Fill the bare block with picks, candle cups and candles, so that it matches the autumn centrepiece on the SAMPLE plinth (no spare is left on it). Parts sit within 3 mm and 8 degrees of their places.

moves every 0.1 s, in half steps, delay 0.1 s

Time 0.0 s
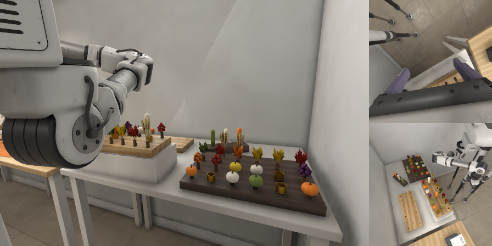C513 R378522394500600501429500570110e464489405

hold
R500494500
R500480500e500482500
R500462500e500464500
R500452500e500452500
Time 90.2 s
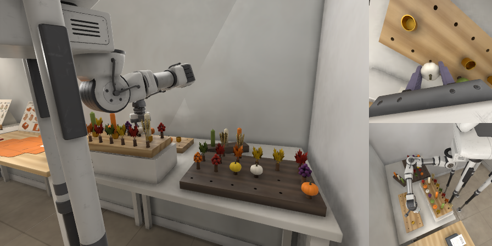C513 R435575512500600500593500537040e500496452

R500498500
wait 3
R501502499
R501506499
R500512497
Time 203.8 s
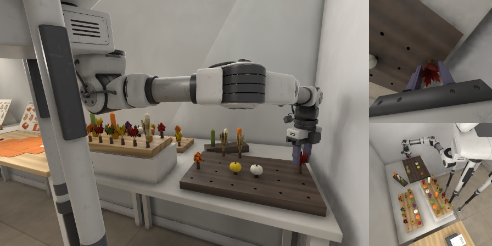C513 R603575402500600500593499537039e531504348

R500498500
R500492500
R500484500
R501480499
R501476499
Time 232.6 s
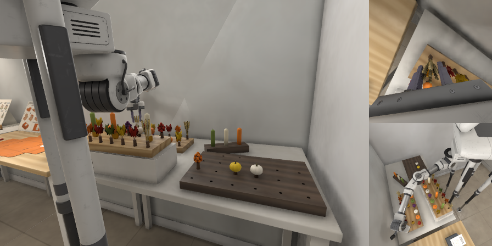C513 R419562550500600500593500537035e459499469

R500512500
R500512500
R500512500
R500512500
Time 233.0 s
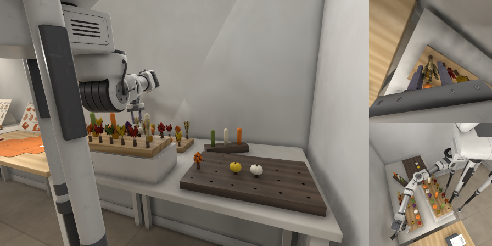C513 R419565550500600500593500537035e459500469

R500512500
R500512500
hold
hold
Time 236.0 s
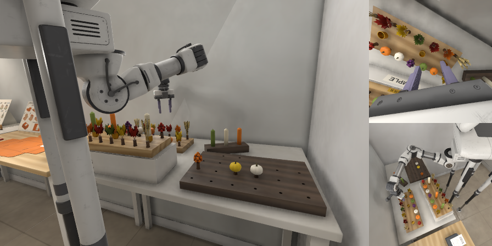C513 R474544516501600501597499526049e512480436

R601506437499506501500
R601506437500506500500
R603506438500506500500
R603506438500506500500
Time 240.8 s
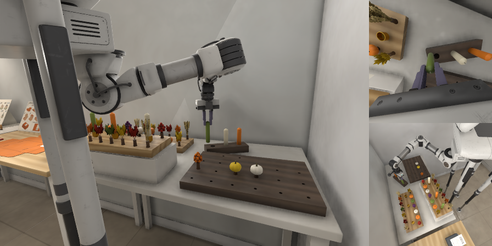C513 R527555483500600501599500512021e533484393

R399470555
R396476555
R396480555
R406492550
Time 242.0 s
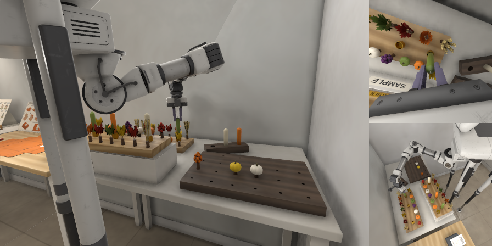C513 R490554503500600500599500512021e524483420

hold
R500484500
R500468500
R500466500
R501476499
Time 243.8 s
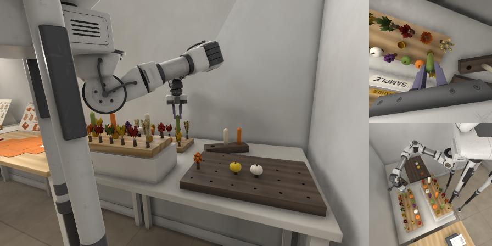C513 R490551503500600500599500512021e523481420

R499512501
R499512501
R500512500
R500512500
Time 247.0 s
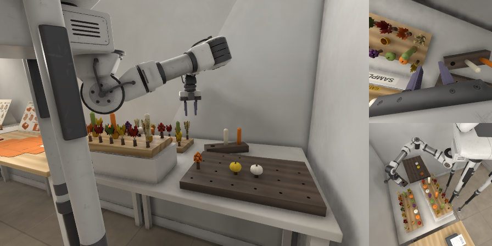C513 R511546497500600500599500512040e528480409

R617502469
R616504468
R614506469
R614508469
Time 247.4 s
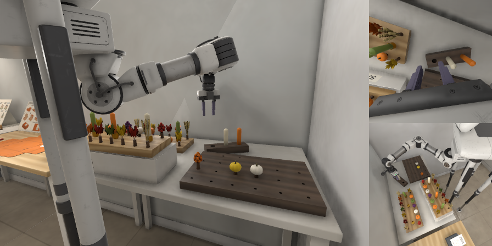C513 R535546491500600500599500512040e531482401

R614510469
R614516469
R604524471
R585534476
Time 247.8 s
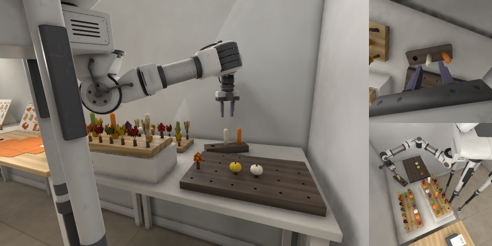C513 R558548485500600500599500512040e533487398

R555540484
R525538494
R506530500
R499518501
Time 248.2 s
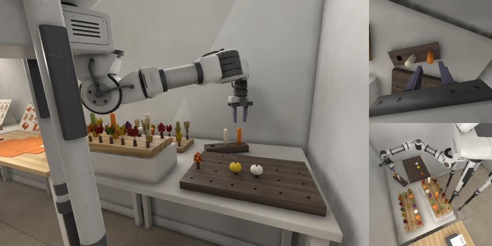C513 R570555481500600500599500512040e534492398

R500508500
hold
hold
hold
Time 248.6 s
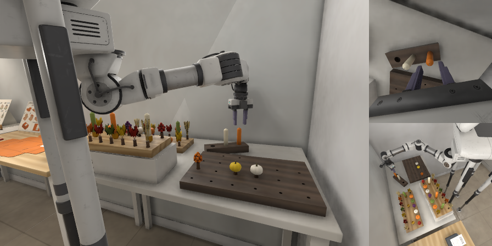C513 R571557481500600500599500512040e534493398

R497520500
R497540500
R497558500
R499560501
R499552501
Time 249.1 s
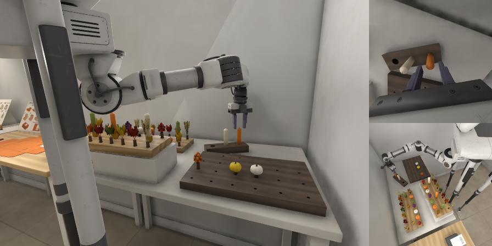C513 R570564481500600500599500512040e534496399

R500536500
R500518500
hold
hold
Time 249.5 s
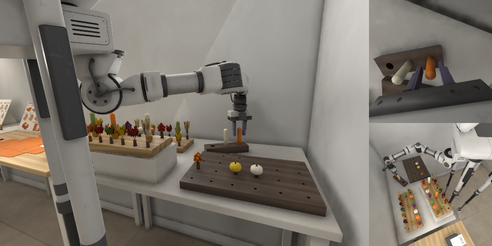C513 R570572481500600500599500512040e535500399

hold
R501498499500500500476
hold
R500500500
hold
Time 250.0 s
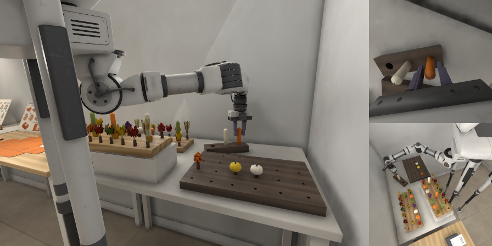C513 R570572481500600500599500512026e535500399

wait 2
R500498500
R500492500
R500486500
R500480500
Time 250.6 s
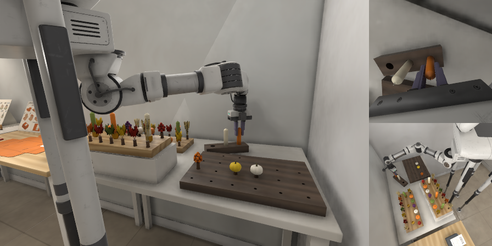C513 R570571481500600500599500512021e534500399

R500476500
R500474500
R500466500
R500454500
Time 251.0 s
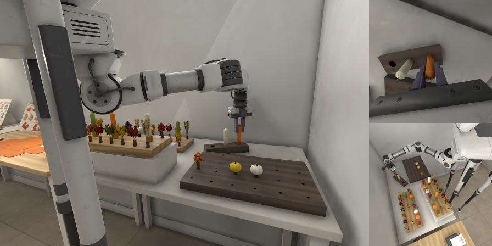C513 R570567481500600500599500512021e534498399

R493438504
R480426512
R458420526
R434428539
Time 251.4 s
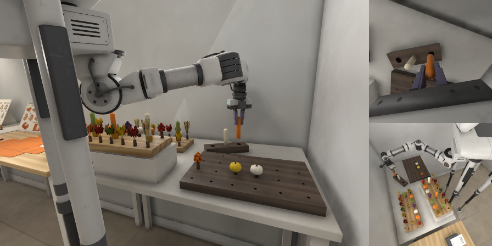C513 R568555482500600500599499512021e534492399

R413442549
R402458552
R396468552
R393472546
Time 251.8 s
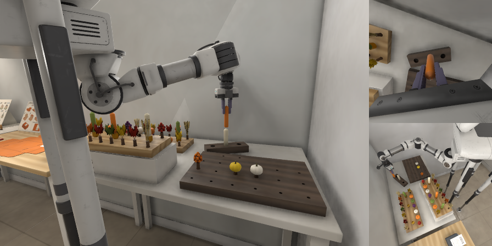C513 R552543491501600500599499512021e531484403

R390472541
R389472534
R387472532
R386470531
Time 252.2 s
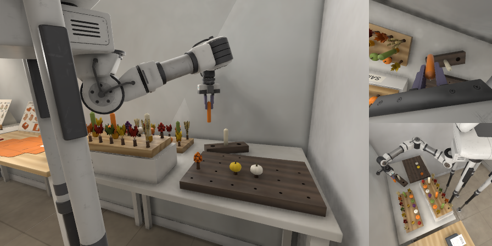C513 R530538500501600500599499512021e528480409

R387472529
R387472527e478488540
R386472525e479500544
R386474525e474496547
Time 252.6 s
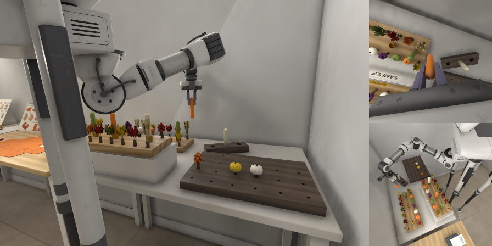C513 R507532506501600500599499512021e523476416

R386478525e467490551
R383484525
R383498525
R387516524
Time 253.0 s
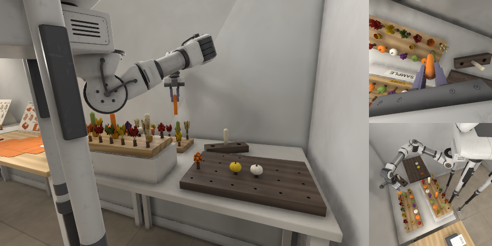C513 R484528511500600500599500512021e517474426

R403544519
R428578513
R458596509
R483594503
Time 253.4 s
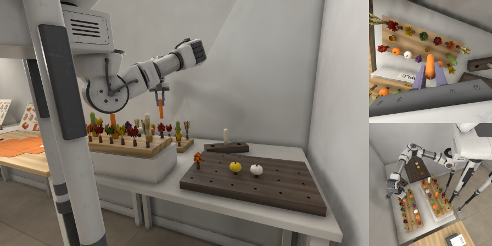C513 R464536515500600500599500512021e510477437

R497574500
R499554499
R499534499
R500518500
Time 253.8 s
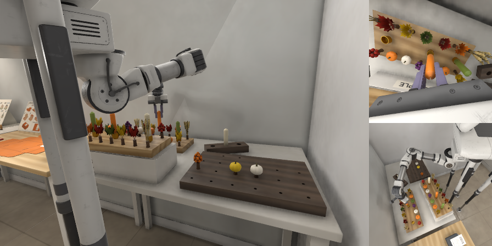C513 R462551515500600500599500512021e511484439

R500508500
hold
R500502500
hold
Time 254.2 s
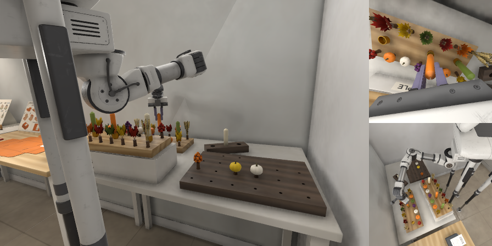C513 R462554515500600500599500512021e511485440

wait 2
R500502500
R500506500
R501510499
R500512497
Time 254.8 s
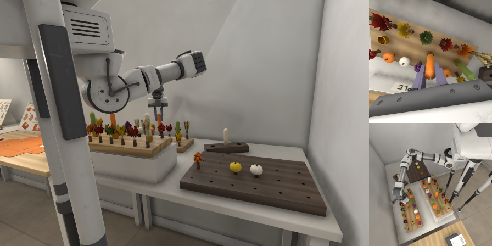C513 R462555515500600500599500512021e511486440

R500512497
R500512500
R500512500
R500512500
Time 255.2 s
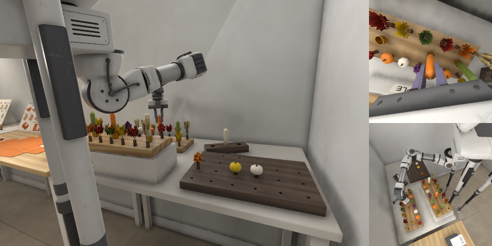C513 R462557515500600500599500512021e511487440

R500512497
R499512499
R500512500
R500512500
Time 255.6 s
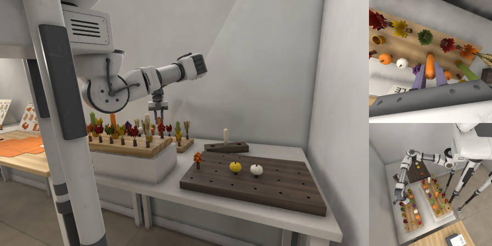C513 R462560515500600500599500512021e511488440

R500512500
R500512500
R500512500
R500512500
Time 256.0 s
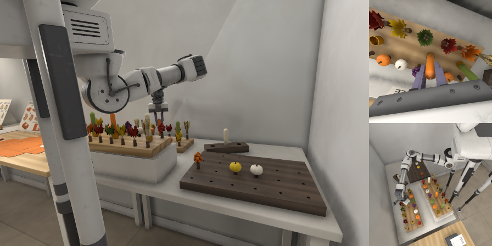C513 R462563515500600500599500512021e511489440

R500512500
R500512500
R500512500
hold
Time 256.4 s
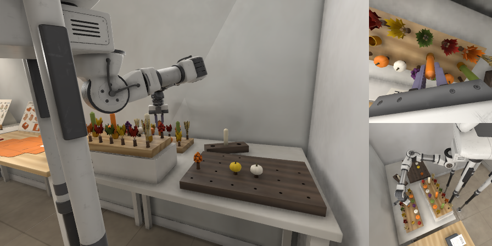C513 R462565515500600500599500512021e511490440

R500500500
hold
hold
hold
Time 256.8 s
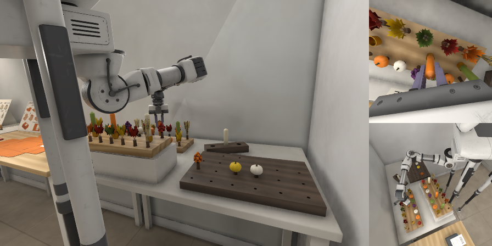C513 R462565515500600500599500512021e511490440

hold
hold
R500500500500500500519
hold
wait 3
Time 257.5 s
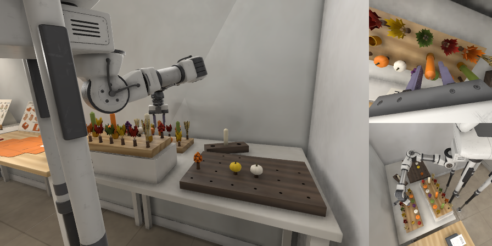C513 R462565515500600500599500512040e512490440

R500490500
R500476500
R504452499
R513432496
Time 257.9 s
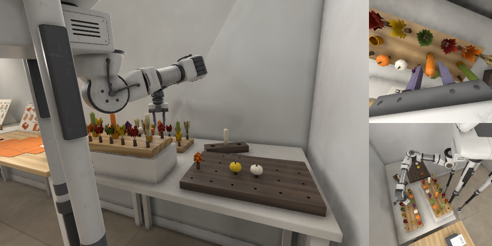C513 R462562515500600500599500512040e511489440

R538426487
R566434475
R592456467
R601476462
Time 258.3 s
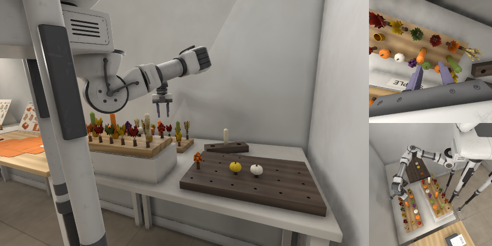C513 R471548511500600501599500512040e515482434

R604494459
R606500461
R607502459
R607502459
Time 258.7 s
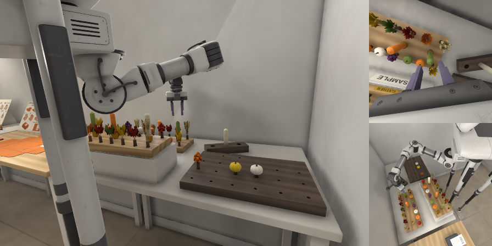C513 R492546503500600500599500512040e523481420

R607502459
R607502459
R607502459
R607502459
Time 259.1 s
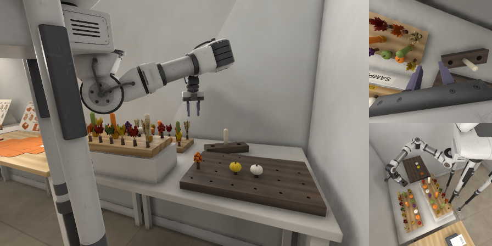C513 R514547495500600500599500512040e529482407

R607502459
R607502459
R607506459
R604512459
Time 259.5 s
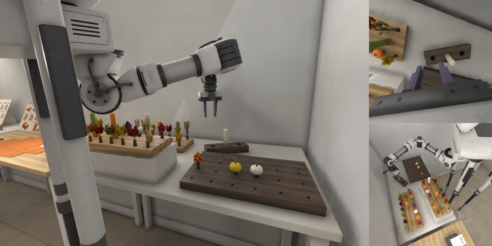C513 R533547488500600500599500512040e532484397

R587526465
R565540474
R535546487
R516540496
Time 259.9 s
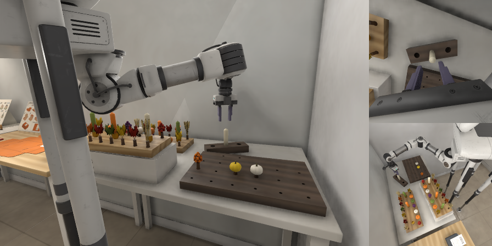C513 R552553480500600500599500512040e534488392

R503526500
R499514501
R499506501
hold
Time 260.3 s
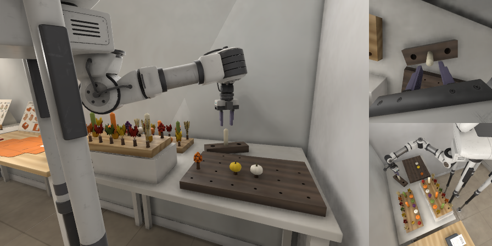C513 R553558480500600500599500512040e535491392

hold
hold
R499518499
R496538499
R496558499
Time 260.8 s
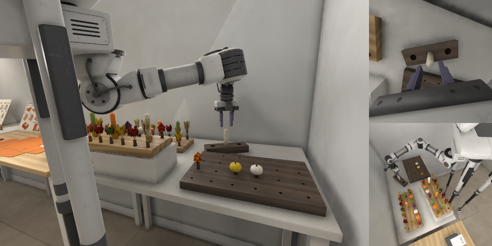C513 R553560480500600500599500512040e535492392

R499562501
R500552500
R500534500
R500516500
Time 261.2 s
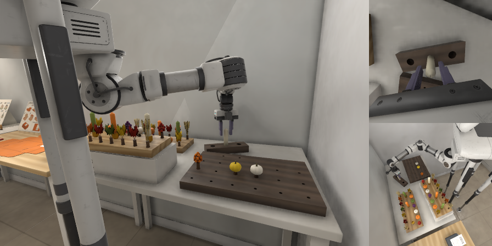C513 R553570480500600500599500512040e536497392

R500506500
hold
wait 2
R500500500500500500475
hold
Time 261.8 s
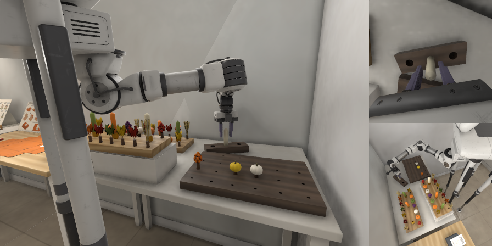C513 R553572480500600500599500512040e536498392

hold
hold
hold
hold
